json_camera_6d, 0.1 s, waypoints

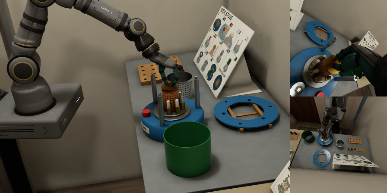R 84 -49 1282, 10 88 46, 88 14 -46, 8, tips 13 28 104, 20 49 105, 5 50 105. Base. Camera 734, -10 -88 -46
{"arm": {"position": [0.084, -0.049, 1.282], "rotation": [0.468, -0.453, 0.759, 0.878, 0.137, -0.459], "gripper": 0.008, "thumb": [0.013, 0.028, 0.104], "index": [0.020, 0.049, 0.105], "middle": [0.005, 0.050, 0.105]}, "base": [0.000, 0.000, 0.000]}

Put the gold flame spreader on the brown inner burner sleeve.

{"arm": {"position": [0.084, -0.048, 1.282], "rotation": [0.466, -0.456, 0.758, 0.878, 0.136, -0.458], "gripper": 0.000, "thumb": [0.013, 0.042, 0.100], "index": [0.019, 0.045, 0.104], "middle": [0.005, 0.041, 0.101]}, "base": [-0.001, 0.000, 0.000]}
